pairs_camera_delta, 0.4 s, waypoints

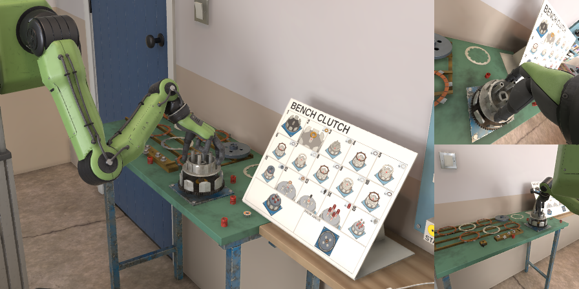R -45 39 1783, -2 92 40, 99 8 -13, 82, tips 15 -2 125, 23 93 127, 6 97 125, -10 43 56. Base. Camera 844, 1 -92 -40

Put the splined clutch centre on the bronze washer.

position x=-1 y=+9 z=+1 rotation rx=-0.5 ry=-0.7 rz=-0.3 grip=-15 thumb thumb_x=+1 thumb_y=+34 thumb_z=+0 index index_x=-1 index_y=-14 index_z=+1 middle middle_x=+0 middle_y=-21 middle_z=-2 ring ring_x=+0 ring_y=+0 ring_z=+0 | base forward=+0 left=+0 turn_left=+0.0
